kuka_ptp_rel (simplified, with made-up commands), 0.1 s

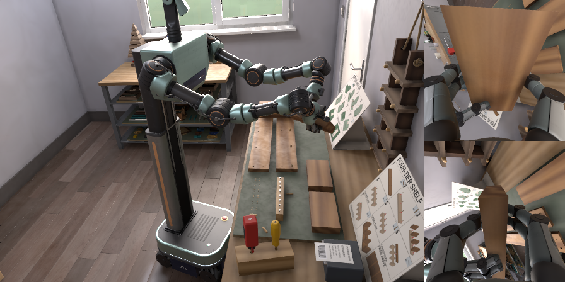R joints 57 -5 52 40 -89 122, 719 -24 1113, 22 70 -68, -28 -62 -73, 26, tips 0 -22 145, 12 22 146, -12 22 146. L joints 60 -6 48 42 -105 -88, 655 22 1108, -9 -69 -72, 23 69 -68, 93, tips 0 56 146, 12 -54 147, -12 -54 147. Torso joints 797. Base. Camera 913 -1286 1784, -42 75 -51, 89 44 -10

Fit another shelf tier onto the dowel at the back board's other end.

R: PTP_REL {A1 0.05, A2 -0.02, A3 -0.12, A4 -0.02, A5 0.05, A6 -0.03}
R: GRIP(11.3)
L: PTP_REL {A1 0.09, A2 0.00, A3 -0.23, A4 0.00, A5 0.10, A6 -0.09}
L: GRIP(78.6)
SET_base({forward 0.0, left -0.1, turn_left 0.15})
